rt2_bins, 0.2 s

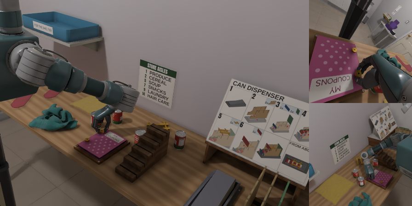R 426 20 45, 0 -1 -100, -92 40 0, 16, tips 15 33 124, 24 66 125, 6 61 125, -10 40 65, -21 39 59. Base. Camera -227 -974 861, 63 61 -47, 73 -68 10

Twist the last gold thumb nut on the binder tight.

0 128 127 128 128 128 62 254 129 131 126 128 127 128 128 128 128 128 128 127 128 128 127 128 128 128
